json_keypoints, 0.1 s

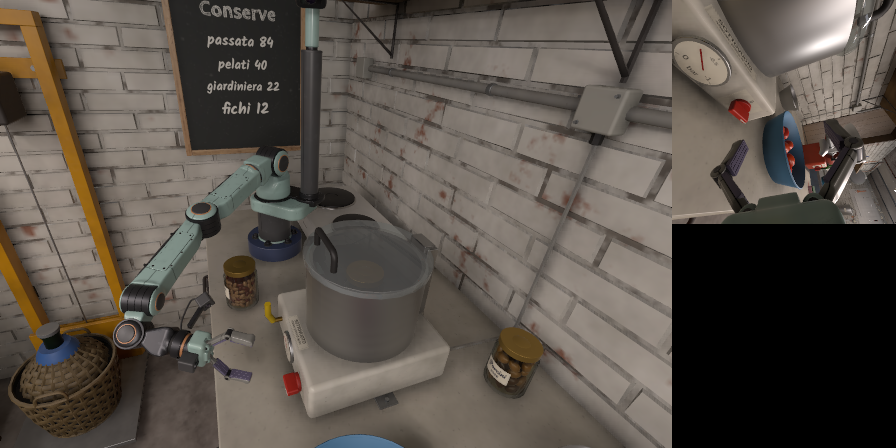R 468 268 120, -30 94 -14, 2 15 99, 90. Camera 761 525 586, -81 -34 -47, -41 91 5
{"arm": {"points": [503.5, 154.3, 136.9, 466.3, 259.2, 65.9, 468.8, 275.9, 174.7]}}

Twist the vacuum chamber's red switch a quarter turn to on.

{"arm": {"points": [508.8, 154.0, 154.6, 471.3, 258.9, 83.1, 473.9, 275.6, 193.4]}}
